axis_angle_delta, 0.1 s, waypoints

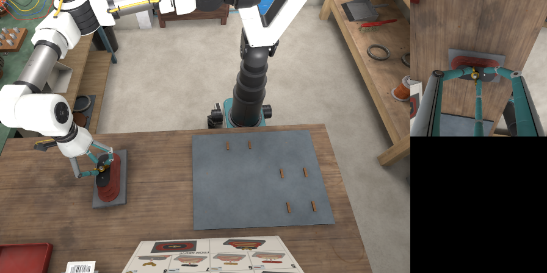R 466 -595 102, 0 0 -100, -94 34 0, 30, tips 0 -22 200, 19 11 200, -17 11 199. Base. Camera 800 -266 822, -49 1 -87, 8 100 -3

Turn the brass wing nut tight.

position: -0.1 0.3 0.0; rotation: 0.00 0.01 -1.00 11.5; gripper: 2.9; thumb: 0.0 0.1 0.0; index: 0.0 0.0 0.0; middle: -0.3 -0.4 0.0
base: 0.0 0.1 0.0
